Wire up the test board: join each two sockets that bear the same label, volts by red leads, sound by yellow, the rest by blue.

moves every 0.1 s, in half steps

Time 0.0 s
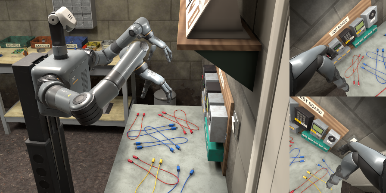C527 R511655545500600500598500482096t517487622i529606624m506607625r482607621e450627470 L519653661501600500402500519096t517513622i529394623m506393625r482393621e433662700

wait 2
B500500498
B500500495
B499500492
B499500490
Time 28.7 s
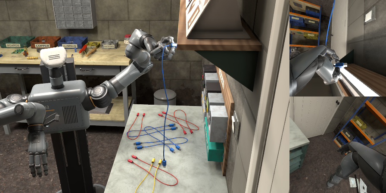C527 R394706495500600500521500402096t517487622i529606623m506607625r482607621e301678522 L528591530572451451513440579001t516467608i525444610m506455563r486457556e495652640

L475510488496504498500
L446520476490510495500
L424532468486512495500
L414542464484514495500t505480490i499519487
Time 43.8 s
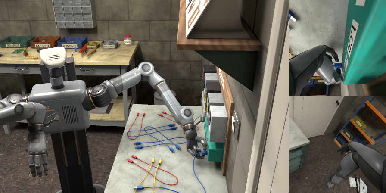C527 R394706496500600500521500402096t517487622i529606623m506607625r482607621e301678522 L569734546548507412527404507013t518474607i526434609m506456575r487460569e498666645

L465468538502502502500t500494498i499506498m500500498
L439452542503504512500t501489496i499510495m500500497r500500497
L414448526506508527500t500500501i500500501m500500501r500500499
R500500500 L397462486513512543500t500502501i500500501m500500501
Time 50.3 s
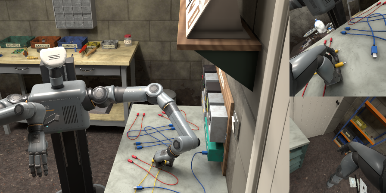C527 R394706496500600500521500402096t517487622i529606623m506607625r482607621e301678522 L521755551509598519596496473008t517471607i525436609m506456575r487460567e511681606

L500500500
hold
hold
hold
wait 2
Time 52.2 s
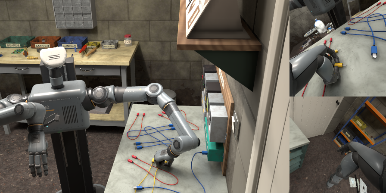C527 R394706496500600500521500402096t517487622i529606623m506607625r482607621e301678522 L521755551509598519596496473000t514464606i525444608m506456569r487459560e511681607

hold
Lt507484492m500500497r500499498
hold
hold
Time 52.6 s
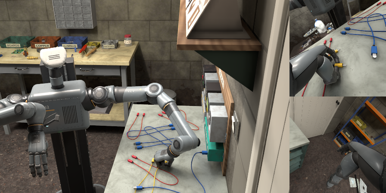C527 R394706496500600500521500402096t517487622i529606623m506607625r482607621e301678522 L521755551509598519596496473000t515464606i525444608m506456565r487459558e511681607

Lt513485492m500500498r500499499
hold
Lt512484491
Lt510483491
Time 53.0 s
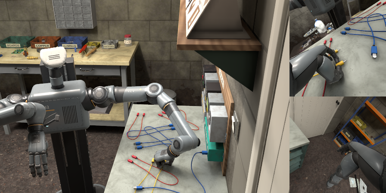C527 R394706496500600500521500402096t517487622i529606623m506607625r482607621e301678522 L521755551509598519596496473000t523466607i525443609m506456564r487458557e511681607

Lt507483491
L500500500t502483491
hold
hold
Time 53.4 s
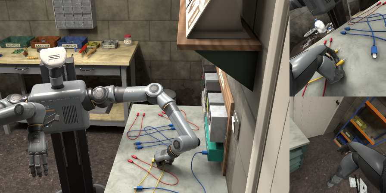C527 R394706496500600500521500402096t517487622i529606623m506607625r482607621e301678522 L521755551509598519596496473000t527466607i525443609m506456564r487458557e511681607

hold
hold
L498470500
L494438498498500498500
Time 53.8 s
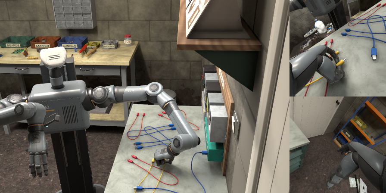C527 R394706495500600500521500402096t517487622i529606623m506607625r482607621e301678522 L520751551509598519596496473000t527466607i525443609m506456564r487458557e511680607

L487406491497502490500
L479386486495504482500
L471378480492506473500
L467380480489510465500
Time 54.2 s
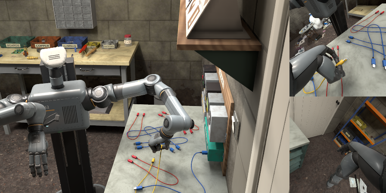C527 R394706496500600500521500402096t517487622i529606623m506607625r482607621e301678522 L516727547526596512593479470000t527466607i525443609m506456564r487458557e509671612

L471380488485512461500
L474380502481514461500
L481380517475516456500
L488382529471518454500
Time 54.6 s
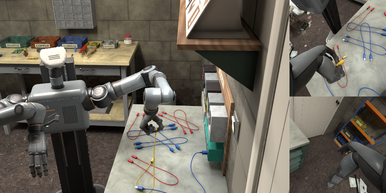C527 R394706495500600500521500402096t517487622i529606623m506607625r482607621e301678522 L512700548556583492577445467000t527466607i525443609m506456564r487458557e506662621

L496382534469520456500
L504384532469520456500e464476576
L510386527469518456500
L515386519469518458500
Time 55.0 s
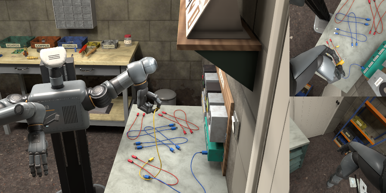C527 R394706496500600500521500402096t517487622i529606623m506607625r482607621e301678522 L514674554576555466549416475000t527466607i525443609m506456564r487458557e498656638

L516384507469518460500
L514384495469516460500
L513388485469516460500e497504508
L511392481473516462500
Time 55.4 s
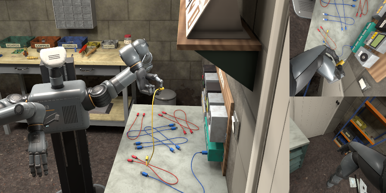C527 R394706496500600500521500402096t517487622i529606623m506607625r482607621e301678522 L517647552582520446519402492000t527466607i525443609m506456564r487458557e495656644

L511402481476514466500
L511412483478512470500
L509422489480512472500
L509430493484510475500
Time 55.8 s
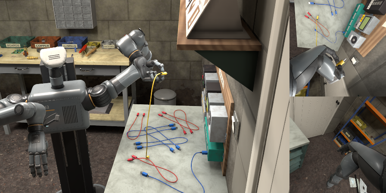C527 R394706495500600500521500402096t517487622i529606623m506607625r482607621e301678522 L519628549578494438498400507000t527466607i525443609m506456564r487458557e495656643

L509434493486508477500
L509438493485508479500
L509436493487508479500e509504489
L509428493490508477500
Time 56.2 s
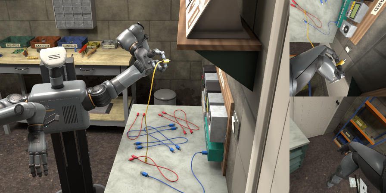C527 R394706496500600500521500402096t517487622i529606623m506607625r482607621e301678522 L521613547572475435482403517000t526466607i525443609m506456564r487458557e496656641

L509416493490510477500
L511408493492512477500
L508416495497510482500
L506434496499508488500
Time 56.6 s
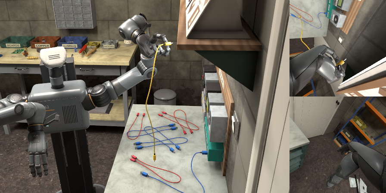C527 R394706496500600500521500402096t517487622i529606623m506607625r482607621e301678522 L523594546562463431470407523000t526466607i525443609m506456564r487458557e501656632

L502464496499504492500
L500486500
hold
hold
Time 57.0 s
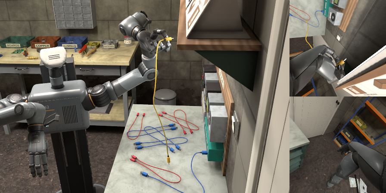C527 R394706496500600500521500402096t517487622i529606623m506607625r482607621e301678522 L523591546560461430468408524000t526466607i525443609m506456564r487458557e502656627

hold
L500502498
hold
hold
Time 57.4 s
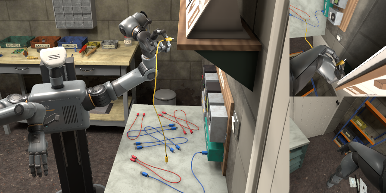C527 R394706495500600500521500402096t517487622i529606623m506607625r482607621e301678522 L523591545560461430468408524000t526466607i525443609m506456564r487458557e502656627

hold
hold
hold
hold
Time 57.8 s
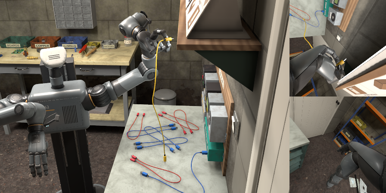C527 R394706496500600500521500402096t517487622i529606623m506607625r482607621e301678522 L523591545560461430468408524000t526466607i525443609m506456564r487458557e502656627

hold
hold
L476514494500506502500
L453532487500512502500
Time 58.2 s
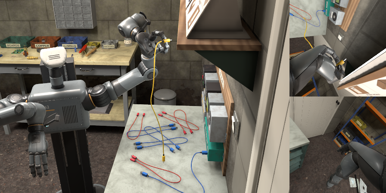C527 R394706495500600500521500402096t517487622i529606623m506607625r482607621e301678522 L519593544558461429469408525000t526466607i525443609m506456564r487458557e502656628

L443546484500516500500
L443554484502518500500e478504557
L457552487506516500500e483508543
L473544488506512500500
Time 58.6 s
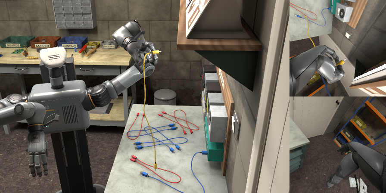C527 R393706496500600500521500402096t517487622i529606623m506607625r482607621e301678522 L509604541550463422472408526000t526466607i525443609m506456564r487458557e498656640

L483536491506510500500
L486532493508508501500
L488534493508508501500
L493538489510508499500
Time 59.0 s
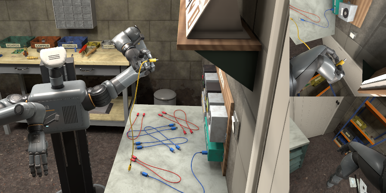C527 R394706496500600500521500402096t517487622i529606623m506607625r482607621e301678522 L506612539545467417473406523000t526466607i525443609m506456564r487458557e495657645

L501548484516510499500
L510560475522512500500
L525574458528514498500
L538584443532516496500
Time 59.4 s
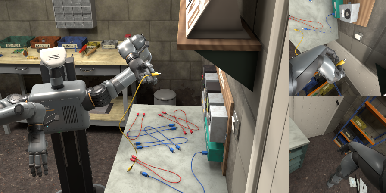C527 R393706496500600500521500402096t517487622i529606623m506607625r482607621e301678522 L509627531536482409473404508000t526466607i525443609m506456564r487458557e495658646

L551582430534516494500
L562576424536516495500
L569574431538518495500
L576578447543518493500
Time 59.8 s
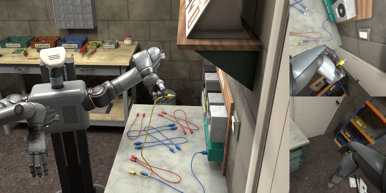C527 R394706495500600500521500402096t517487622i529606623m506607625r482607621e301678522 L522645515524508403468406485000t526466607i525443609m506456564r487458557e500657634

L578582476547518491500
L578588502553516492500
L568588527555516494500
L557592542554516496500
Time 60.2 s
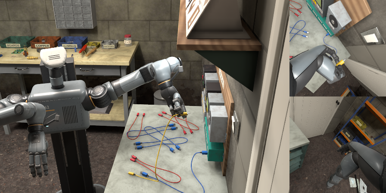C527 R394706495500600500521500402096t517487622i529606623m506607625r482607621e301678522 L536663516514540409460418458000t526466607i525443609m506456564r487458557e504659626

L542594553554516496500
L528594560554514498500
L515596565554508502500
L505596567552502506500
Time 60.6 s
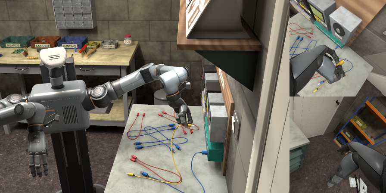C527 R394706496500600500521500402096t517487622i529606623m506607625r482607621e301678522 L543688531506576435454444431000t526466607i525443609m506456564r487458557e504660625

L497596568548500505500
L491596570546498505500
L491598570546496505500
L495598568542496505500
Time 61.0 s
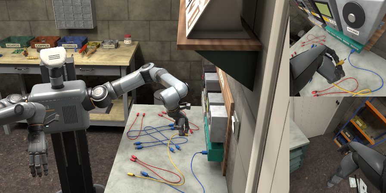C527 R394706496500600500521500402096t517487622i529606623m506607625r482607621e301678522 L542710547503594465457469415000t526466607i525443609m506456564r487458557e504660626

L503600566540496501500
L515600565538496495500
L534592559537498491500
L555582548533498488500
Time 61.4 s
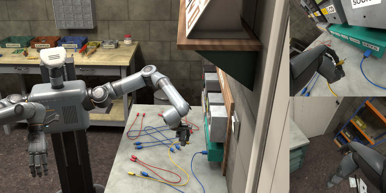C527 R394706496500600500521500402096t517487622i529606623m506607625r482607621e301678522 L548731562508599492459497409000t526466607i525443609m506456564r487458557e505663624

L564556529521498491500
L563528511508500495500
L544508501
L520500499
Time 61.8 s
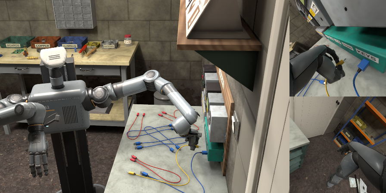C527 R394706496500600500521500402096t517487622i529606623m506607625r482607621e301678522 L559737564512599499459504409000t526466607i525443609m506456564r487458557e508668619

L506498498
hold
hold
hold
L506496500500498498500
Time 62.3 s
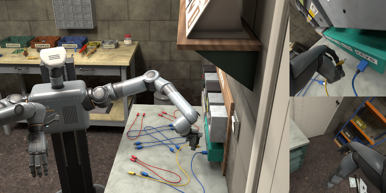C527 R394706496500600500521500402096t517487622i529606623m506607625r482607621e301678522 L560737564512599499459504409000t526466607i525444609m506456564r487458557e508668618

L510496501498496498500
L512496501498494498500
L514498501498494496500
L514496499498496496500
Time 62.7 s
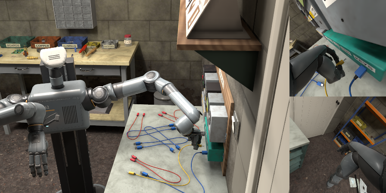C527 R394706496500600500521500402096t517487622i529606623m506607625r482607621e301678522 L563736564515599498463504407000t526466607i525444609m506456564r487458557e508668618

L512498499498496496500
L510498501
L510498501
L508500499
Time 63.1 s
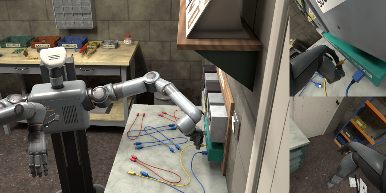C527 R394706496500600500521500402096t517487622i529606623m506607625r482607621e301678522 L565736564516599498465504407000t526466607i525443609m506456564r487458557e508669617

L506500498
L506498500
L506498500
hold
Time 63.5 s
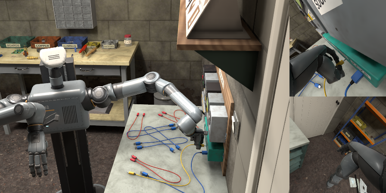C527 R393706496500600500521500402096t517487622i529606623m506607625r482607621e301678522 L566736564516599498464504407000t526466607i525443609m506456564r487458557e509670616

hold
L498500500
L490500501
L488500501
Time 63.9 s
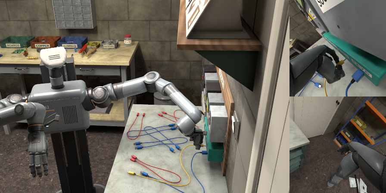C527 R394706495500600500521500402096t517487622i529606623m506607625r482607621e301678522 L565736564516599498464504407000t526466607i525443609m506456564r487458557e508669617

L492500501
hold
hold
hold
L498500500498496498500
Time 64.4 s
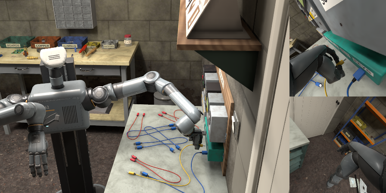C527 R394706495500600500521500402096t517487622i529606623m506607625r482607621e301678522 L564736564516599498464504407000t526466607i525443609m506456564r487458557e508669617

L496500498498492494500
L500498498
L506500498
L508500501
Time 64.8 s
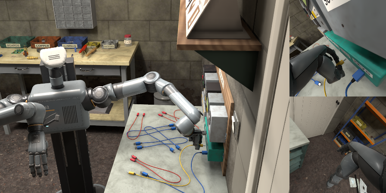C527 R394706495500600500521500402096t517487622i529606623m506607625r482607621e301678522 L564736564519598498468504405000t526466607i525443609m506456564r487458557e508669616

L506500500
L506498500
L506498498
hold
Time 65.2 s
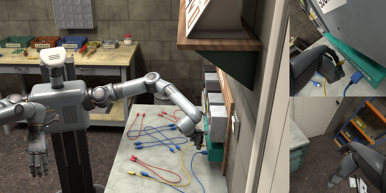C527 R394706496500600500521500402096t517487622i529606623m506607625r482607621e301678522 L566736564519598498468504405000t526466607i525443609m506456564r487458557e509670616

L500500500
hold
hold
L504500500499500492500
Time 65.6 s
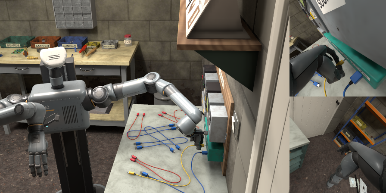C527 R394706496500600500521500402096t517487622i529606623m506607625r482607621e301678522 L566736563519598498468504405000t526466607i525443609m506456564r487458557e509670616

L506500500497500484500
L508500501497500480500
L510500501497500480500
L514500499499500484500
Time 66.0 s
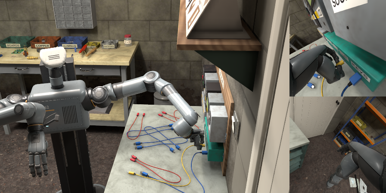C527 R393706496500600500521500402096t517487622i529606623m506607625r482607621e301678522 L568736563533594496469507405000t525466607i525443609m506456564r487458557e508669617

L516500499499500488500
L514500499499500492500
L516498499
L516498497
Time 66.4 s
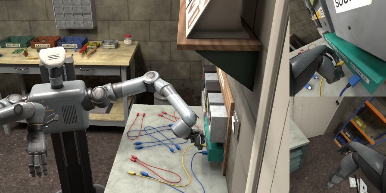C527 R393706496500600500521500402096t517487622i529606623m506607625r482607621e301678522 L569736563537593496469508405000t525466606i525443609m506456564r487458557e508669617

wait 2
L516500499
L518502501
L518502503
L520504503
hold
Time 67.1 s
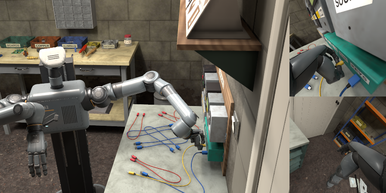C527 R393706496500600500521500402096t517487622i529606623m506607625r482607621e301678522 L569736564537593495469508405000t524466606i525444609m506456564r487458557e508669617

hold
hold
L520502501
L522502500
hold
L522502500
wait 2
L524504502
L524506504
L524508504
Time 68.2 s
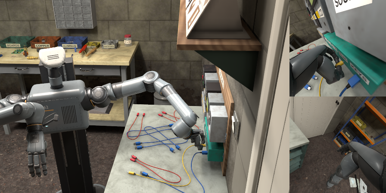C527 R392706496500600500521500402096t517487622i529606623m506607625r482607621e301678522 L569736564537593495469508405000t524467606i525444609m506456564r487458557e508669617

hold
L522508504
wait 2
L524508504
L526510504
L528510502
